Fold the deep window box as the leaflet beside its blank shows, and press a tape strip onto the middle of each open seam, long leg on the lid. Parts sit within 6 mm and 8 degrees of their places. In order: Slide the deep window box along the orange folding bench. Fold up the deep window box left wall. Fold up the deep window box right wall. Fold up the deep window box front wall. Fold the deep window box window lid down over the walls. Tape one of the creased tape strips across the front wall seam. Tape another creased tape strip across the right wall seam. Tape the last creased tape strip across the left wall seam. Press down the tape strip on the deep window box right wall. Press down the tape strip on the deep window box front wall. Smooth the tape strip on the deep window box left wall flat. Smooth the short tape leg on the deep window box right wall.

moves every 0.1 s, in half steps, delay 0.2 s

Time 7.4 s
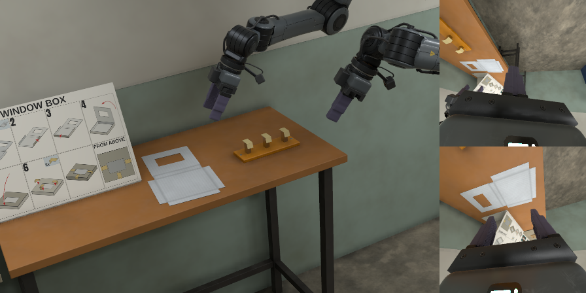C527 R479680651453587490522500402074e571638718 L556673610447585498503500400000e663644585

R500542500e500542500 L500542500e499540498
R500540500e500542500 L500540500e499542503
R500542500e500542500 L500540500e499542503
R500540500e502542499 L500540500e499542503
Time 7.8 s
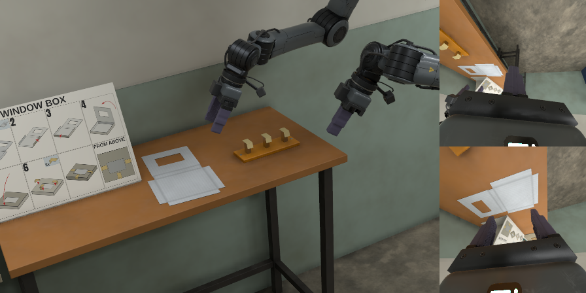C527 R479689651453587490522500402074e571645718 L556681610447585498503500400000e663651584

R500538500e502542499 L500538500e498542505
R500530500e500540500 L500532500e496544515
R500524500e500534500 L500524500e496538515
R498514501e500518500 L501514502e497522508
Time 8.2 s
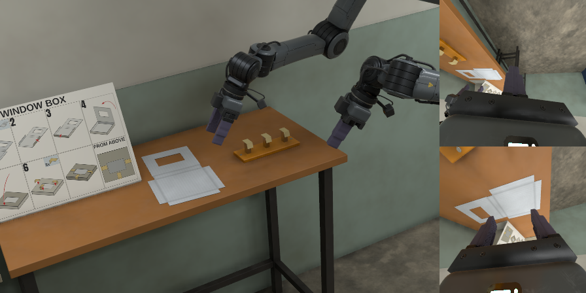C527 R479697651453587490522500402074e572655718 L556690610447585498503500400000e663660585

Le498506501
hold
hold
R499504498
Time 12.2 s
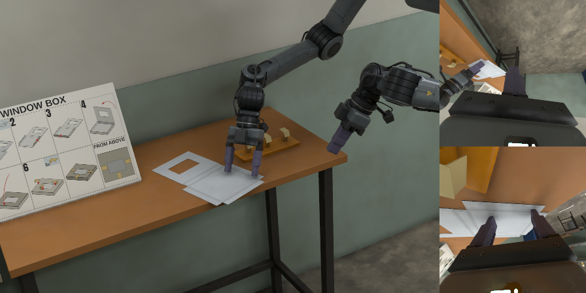C527 R496725648479587456590500457074e569658728 L556693610447585498503500400000e662666586

R485488496500542500500
R487496495500550500500
R485498496500552500500
R483498497500552500500
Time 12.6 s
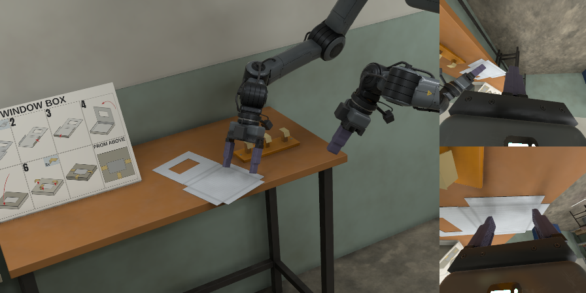C527 R495722647471587461581500441079e572659728 L556693611447585498503500400000e662666586

R483498497500550500500
R485498496500550500500
R486500498501550502500
R486500498501550502500
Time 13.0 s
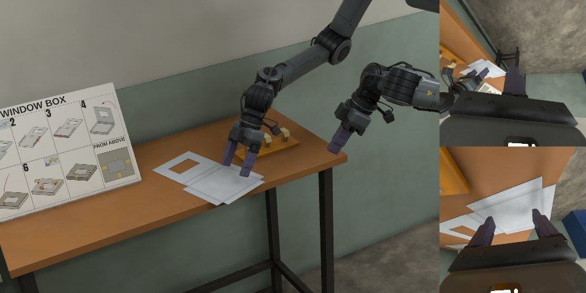C527 R491721646458588476548499412079e575662723 L556693611447585498503500400000e662666586

R486498498500552500500
R488498497500552500500
R488498497503550501500
R488498499502550499500
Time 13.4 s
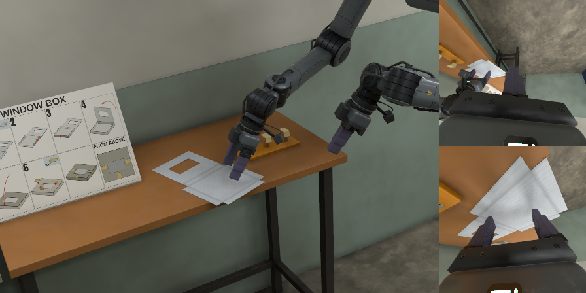C527 R488721646452588492515499401079e573661717 L556693611447585498503500400000e662665586

R488500499500550500500
R492510497501544502500
R494520496501536502500
R497524499500520500500
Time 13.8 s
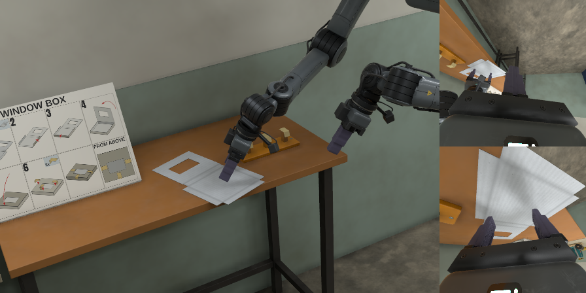C527 R486721645453588511476500403079e569657707 L556693610447585498503500400000e662665586

R501522502
R503514503
R503510503
R505510502500492500500
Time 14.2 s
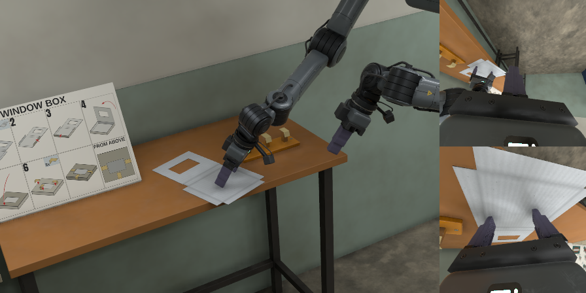C527 R485725645455587519460500408079e567653699 L556693610447585498503500400000e662665586

R510510502500484500500
R514510502499476498500
R516510502501470497500
R516510502500468500500
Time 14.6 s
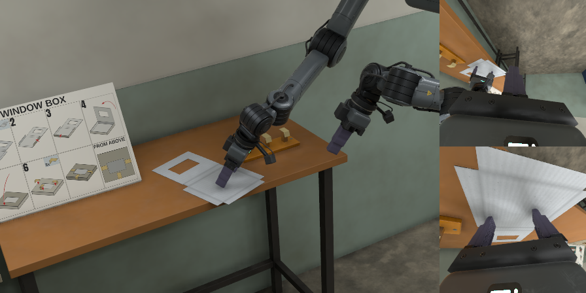C527 R485725645454587517465500406079e568655701 L556693610447585498503500400000e663665586

R518510501500468500500
R521510502501468497500e510512542
R521510502499468498500
R520510500499468498500
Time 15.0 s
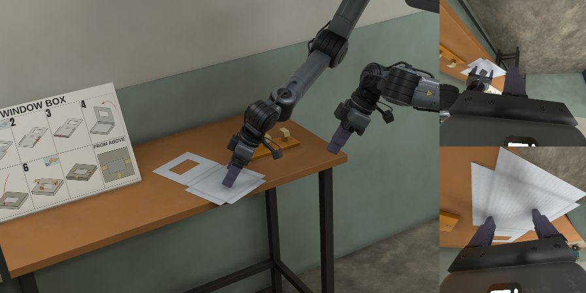C527 R488725644451587507486500401079e571658708 L556693610447585498503500400000e662665586

R520510500501468497500
R520510500501468497500
R522510499500466500500
R522510499500466500500
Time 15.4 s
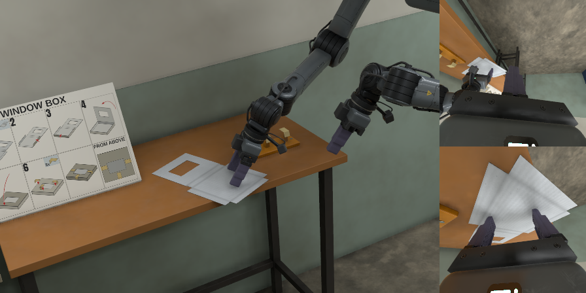C527 R490725644451587496509500400079e573660716 L556693610447585498503500400000e662665586

R522510501501468497500
R522510499501468497500
R523510498501468497500
R524510500501466497500
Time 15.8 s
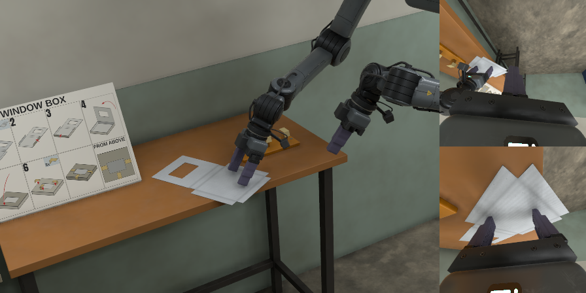C527 R493725643453587485531500405080e575661721 L556693611447585498503500400000e663665586

R524510500500466500500
R524510500500468500500
R525510502501468497500
R525510502501466497500
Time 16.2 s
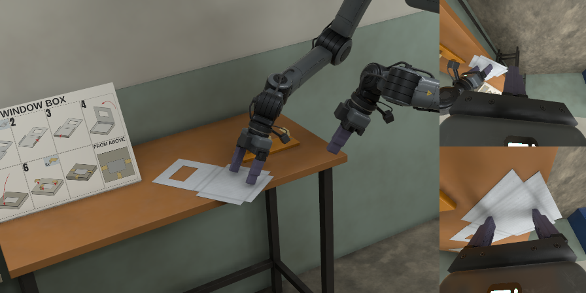C527 R497725642458587474553500415080e576662725 L556693610447585498503500400000e663665586

R527510501502466499500
R528510503502468499500
R528510505501468497500
R529510507502466499500
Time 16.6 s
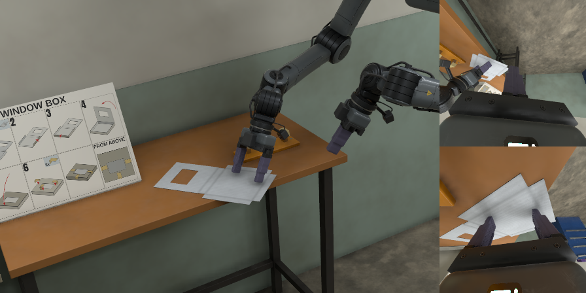C527 R500725642465587465571500429079e576661728 L556693610447585498503500400000e663665586

R528510505502468499500
R522510505503480497500
R513510505
R509510505502496499500
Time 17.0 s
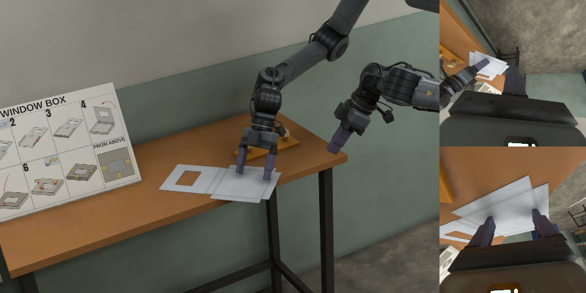C527 R505725642473587458585500447079e574660730 L556693610447585498503500400000e662665586

R508510503
hold
R511510504502496499500
R518510507502486499500
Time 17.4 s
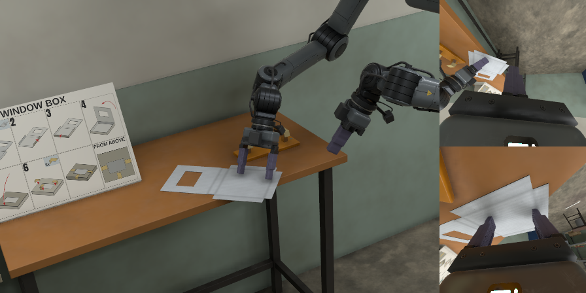C527 R505725643475587458586500449080e574660731 L556693610447585498503500400000e663665586

R528510509502474499500
R529510511502472499500
R526510510502478499500
R519510509502486499500
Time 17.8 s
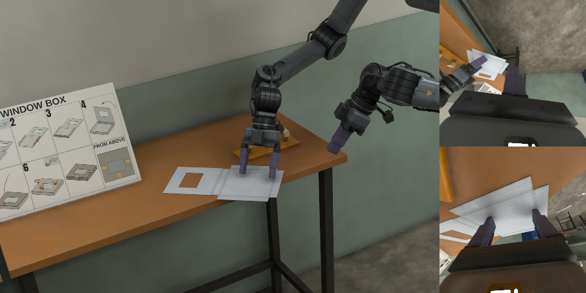C527 R508725643481587455592500461079e573659732 L556693610447585498503500400000e663665586

hold
hold
hold
R503494503502502499482
R497482503502512499500
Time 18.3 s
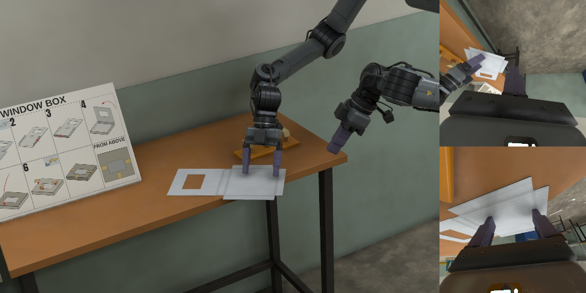C527 R510725644483587454594500465079e573659733 L556693610447585498503500400000e663665586

R481480502502536499500
R469488503500558500500
R464496503500566500500
R463498506501568502500
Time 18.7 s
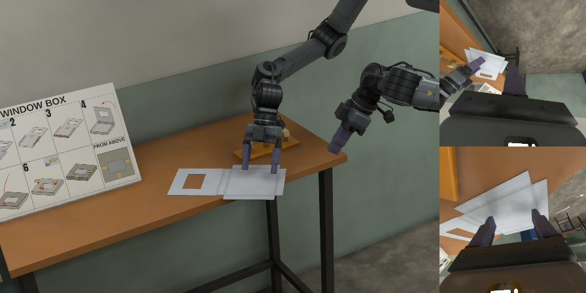C527 R508723645478588457588500453070e574660733 L556693611447585498503500400000e662666586

R463498506501568502500
R466498507500568500500
R466498507500568500500
R466496507501566502500
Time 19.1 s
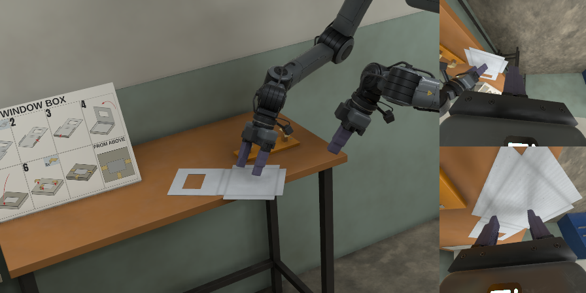C527 R500722646460588474554500416061e578663729 L556693611447585498503500400000e662666586

R472496506501558502500
R478498505501544502500
R488498503501524502500
hold
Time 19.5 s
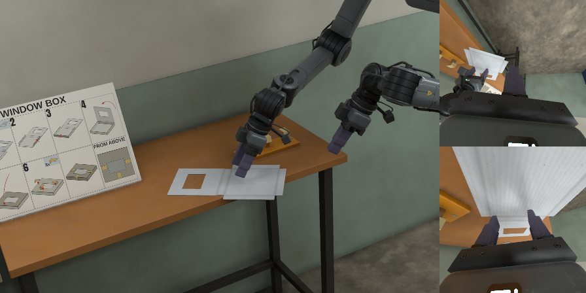C527 R493722647452588496508500400061e574661720 L556693610447585498503500400000e662665586

hold
hold
hold
R497500499 B498500500
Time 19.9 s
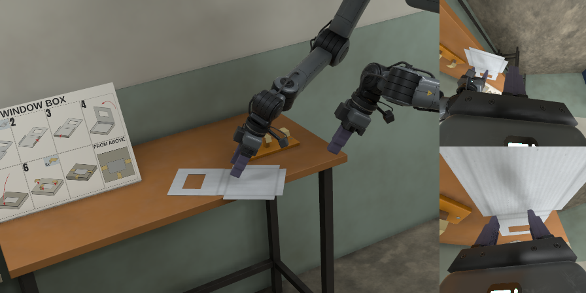C527 R492721647451587501497500400061e573660718 L556693611447585498503500400000e662665586

R494502496 B496500500
R490502493 B494500500
R485500491 B492500500
R481498491 B490501500
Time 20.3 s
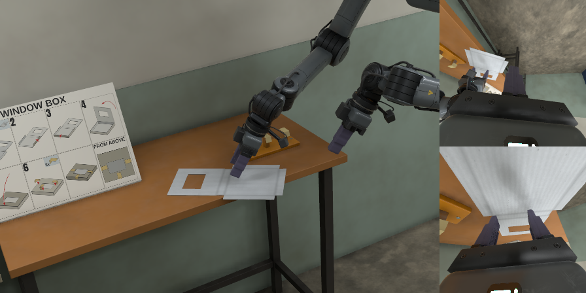C527 R492722647451587501497500400061e573660718 L557693611447585498503500400000e663665587

R481500491 B488501500
R479500487 B487501500
R475500487 B486500500
R472500486 B485500500
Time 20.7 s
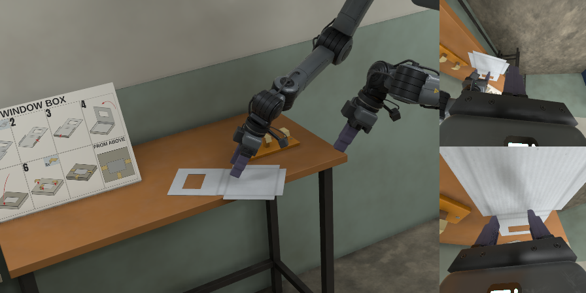C527 R492721647451587501498500400061e575658716 L561693613447585498503500400000e667665589

R473500488 B485501500
R475500487 B485501500
R476500485 B486501500
R476500486 B487501500
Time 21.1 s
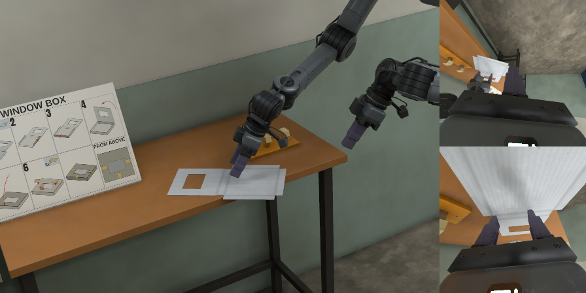C527 R492722648451587501497500400061e577655713 L567694616447585498503500400000e673665592

R478498490 B488501500
R483498492 B490500500
R488500492 B492500500
R489500494 B494500500
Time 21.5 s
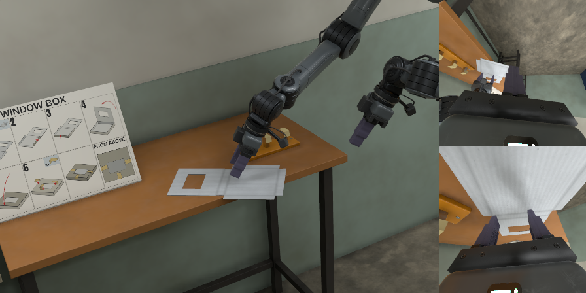C527 R492721647451587501497500400061e579652710 L572693619447585498503500400000e678665594

L499500498
R497500499
hold
hold
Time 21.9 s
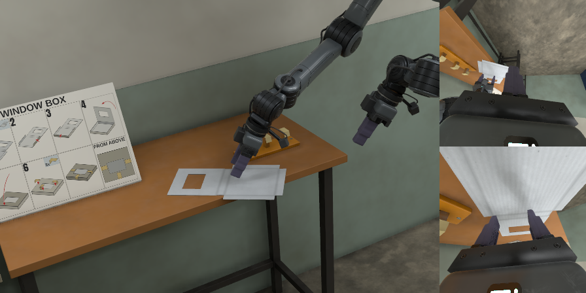C527 R492722648451587501497500400061e580650709 L574694620447585498503500400000e680665596

hold
R503512501
R501522502
R503522501
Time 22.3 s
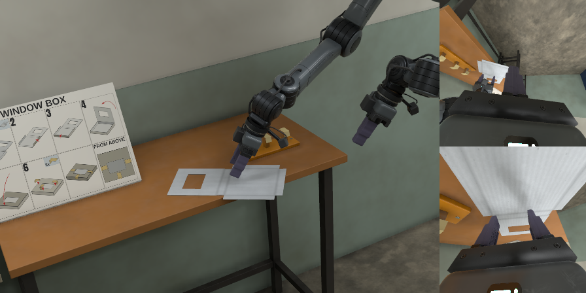C527 R492722647451587501497500400061e580650709 L574694620447585498503500400000e680665595

R503518501
R503512501
R503508501500498500500
R511508495500486500500
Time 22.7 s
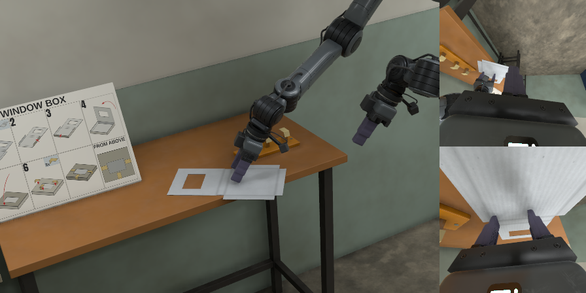C527 R492725648451587501497500400061e580650707 L574693620447585498503500400000e680665595

R521508488500472500500
R534508487501458497500
R547508488501448497500
R561508499500446500500
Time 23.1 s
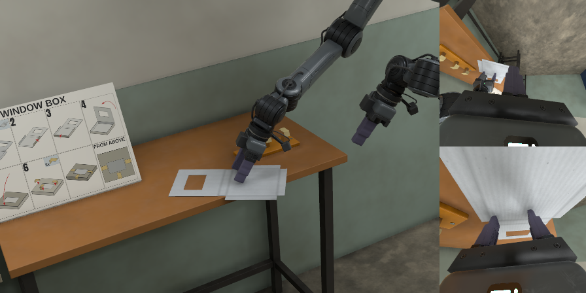C527 R494725646451587494512500401061e581651710 L574693620447585498503500400000e680665595

R569508513500446500500
R572508525501450497500
R570508530501454497500e523516571
R567508533502460499500
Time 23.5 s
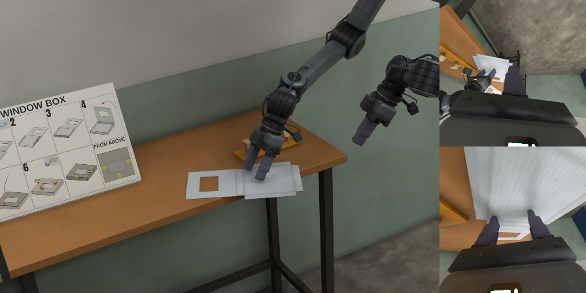C527 R506725646457587476549500413061e587658724 L574693620447585498503500400000e680665596

R565508537501464497500
R557508534501470497500
R545508526502478499500
R526508515501488497500
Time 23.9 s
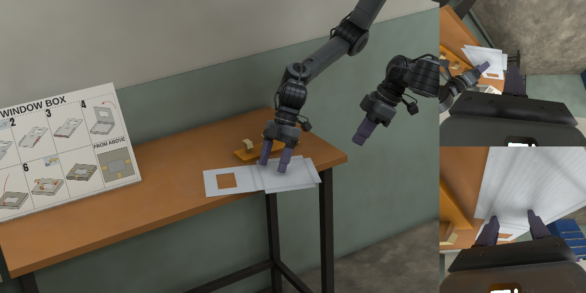C527 R520725653466587465572500430061e592660739 L574693620447585498503500400000e680666596

R514508507
R507508506502498499500
R506508504
hold
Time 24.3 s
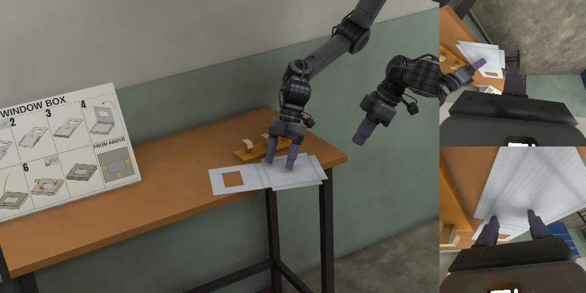C527 R524725655468587462577500436061e594661744 L574693620447585498503500400000e680666596

R506506504504500498517
R503494503502504499500 L502506504500504500500
R498480501500514500500 L502510505501508502500
R490478498500536500500 L501514508501512502500
R486488498499554503500 L500516511501514502500
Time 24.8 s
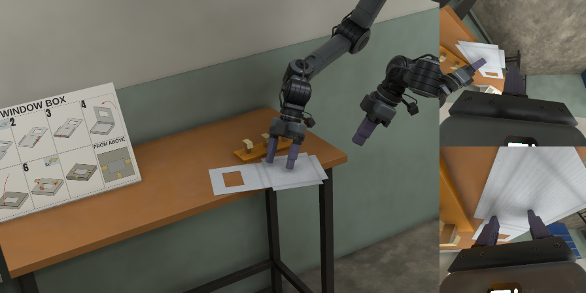C527 R524724655467587463575500434068e595661744 L574694620447585500501500400000e681665594

R488496497499562503500 L500518511502516504500
R489498500499564503500 L501520513502516504500
R487496499500566504500 L500518511501516502500
R486498502500564504500 L501518513501516502500
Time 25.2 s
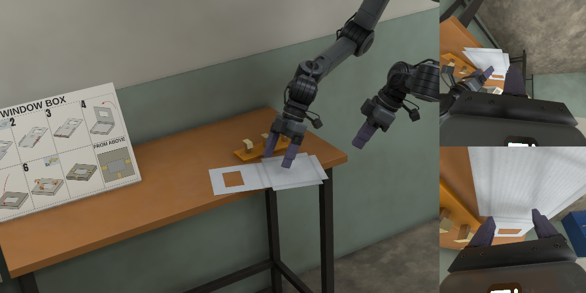C527 R522722655456587476548500412078e597663741 L574698622445584505491501400000e682664590

R489508500500558504500 L501518513502514504500
R494518501500548504500 L503520512502514504500
R498520501499528503500 L503518512501516502500
R501520502 L499516513501516502500
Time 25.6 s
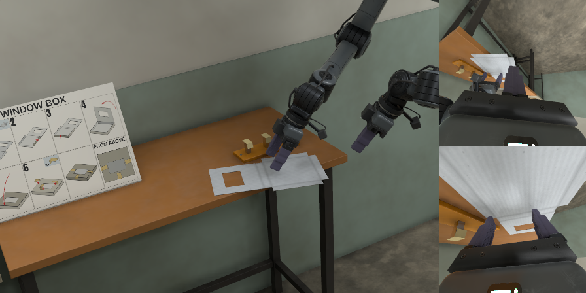C527 R519722655448585499503500400078e593661733 L574702625445582512480501402000e684662587

R502514504 L499518513502516504500
R502508504502498499500 L501520513502516504500e501494487
R512508508500486500500 L503518512501514502500
R525508511500474500500 L503518512501514502500
